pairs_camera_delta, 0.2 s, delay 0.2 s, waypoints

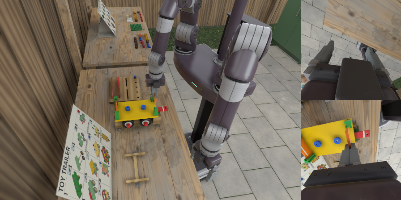R 21 -34 1074, -3 72 70, 99 -9 14, 5. L 200 260 768, -3 73 69, -41 -63 65, 94. Base. Camera 1693, 3 -72 -69

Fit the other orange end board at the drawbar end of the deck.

R: position x=+1 y=+5 z=+2 rotation rx=-0.5 ry=+0.5 rz=-0.1 grip=-5 | L: position x=-1 y=-2 z=+1 | base forward=+0 left=+0 turn_left=+0.0
